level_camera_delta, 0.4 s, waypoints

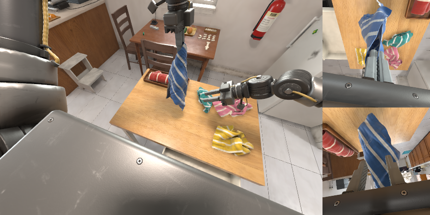R 236 443 348, -72 64 28, -37 0 -93, 35. L 75 229 419, 19 98 -7, 54 -4 84, 2. Base. Camera 1520, 0 84 54, 100 0 0

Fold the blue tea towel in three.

R494512500504500507497 L496498503507536497499 B500500500
